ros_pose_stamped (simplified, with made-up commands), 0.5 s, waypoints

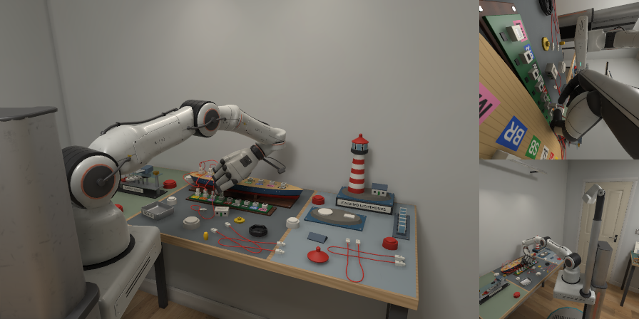R 609 -191 48, 23 69 -69, -94 34 3, 7, tips 26 47 154, 25 87 157, 9 62 102, -14 58 90, -31 57 81. Base. Camera -574 -410 534, 95 11 -29, 11 -99 -2
pose: {position: {x: 0.6087, y: -0.1913, z: 0.0482}, orientation: {x: -0.521, y: 0.757, z: 0.238, w: 0.315}}
gripper: {position: 0.0065}
thumb: {thumb_x: 0.0256, thumb_y: 0.0466, thumb_z: 0.1543}
index: {index_x: 0.0254, index_y: 0.0868, index_z: 0.1566}
middle: {middle_x: 0.0090, middle_y: 0.0620, middle_z: 0.1025}
ring: {ring_x: -0.0142, ring_y: 0.0584, ring_z: 0.0897}
little: {little_x: -0.0311, little_y: 0.0565, little_z: 0.0812}
base: {forward: 0.0000, left: 0.0000, turn_left: 0.000}

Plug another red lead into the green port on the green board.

pose: {position: {x: 0.6083, y: -0.1920, z: 0.0492}, orientation: {x: -0.521, y: 0.756, z: 0.239, w: 0.316}}
gripper: {position: 0.0000}
thumb: {thumb_x: 0.0247, thumb_y: 0.0513, thumb_z: 0.1545}
index: {index_x: 0.0254, index_y: 0.0815, index_z: 0.1566}
middle: {middle_x: 0.0090, middle_y: 0.0620, middle_z: 0.1048}
ring: {ring_x: -0.0142, ring_y: 0.0577, ring_z: 0.0936}
little: {little_x: -0.0295, little_y: 0.0552, little_z: 0.0842}
base: {forward: 0.0001, left: -0.0001, turn_left: 0.000}
